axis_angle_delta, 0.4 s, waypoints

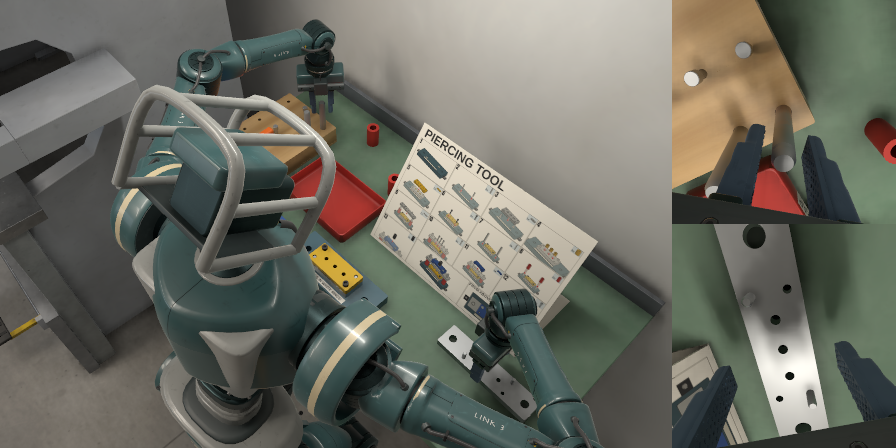R 324 -332 57, 0 -1 -100, -99 13 0, 76. L 598 352 122, 1 0 -100, 69 -72 0, 30. Base. Camera -225 -448 1160, 44 41 -80, 66 -75 -2

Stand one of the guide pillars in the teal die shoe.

right position: 0.0 0.0 0.0
left position: 0.0 0.0 0.0; gripper: 0.0
base: 0.0 0.0 0.0
